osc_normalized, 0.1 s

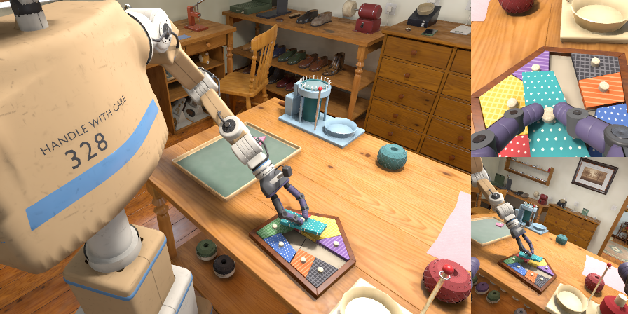R 371 -260 336, 14 99 -7, 95 -11 28, 126, tips 0 -74 146, 0 74 147. L 418 240 78, 72 -31 -62, -40 -91 -1, 8, tips 0 12 146, 0 -13 146. Base. Camera 449 -389 724, -26 77 -59, 95 30 -3

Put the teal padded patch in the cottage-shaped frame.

[0.000, 0.000, 0.000, 0.000, 0.000, 0.000, -1.00, 0.000, 0.000, 0.000, 0.000, 0.000, 0.000, 0.088, -0.071, -0.018, 0.004, 0.000, -0.093, 1.00, 0.000, 0.000, 0.000, 0.000, 0.000, 0.000, 0.000, 0.000, 0.000]
